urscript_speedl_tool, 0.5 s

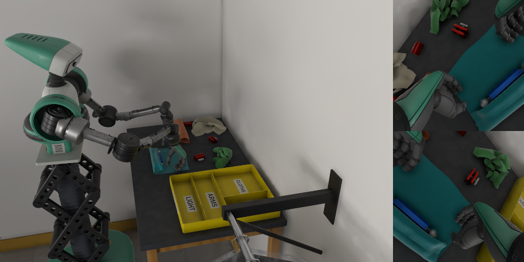R -150 1042 1603, -45 88 -17, 82 48 31, 26, tips 15 27 124, 21 68 125, 4 67 126, -13 68 122, -28 70 109. L -189 1037 1805, -48 88 -2, -88 -48 -3, 26, tips 15 -26 124, 21 -67 126, 4 -67 125, -13 -68 122, -27 -70 109. Base. Camera 1069, -1 47 88, 100 3 0

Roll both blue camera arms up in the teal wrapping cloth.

speedl(in_tool([-0.005, 0.011, -0.055, 0.00, 0.00, 0.00]), a=5) # right
rq_move(185) # right
set_thumb([0.000, 0.000, 0.000]) # right
set_index([0.000, 0.000, 0.000]) # right
set_middle([0.000, 0.000, 0.000]) # right
set_ring([0.000, 0.000, 0.000]) # right
set_little([0.000, 0.000, 0.000]) # right
speedl(in_tool([-0.005, -0.010, -0.054, 0.00, 0.00, 0.00]), a=5) # left
rq_move(186) # left
set_thumb([0.000, 0.000, 0.000]) # left
set_index([0.000, 0.000, 0.000]) # left
set_middle([0.000, 0.000, 0.000]) # left
set_ring([0.000, 0.000, 0.000]) # left
set_little([0.000, 0.000, 0.000]) # left
set_base([0.000, 0.000, 0.000])
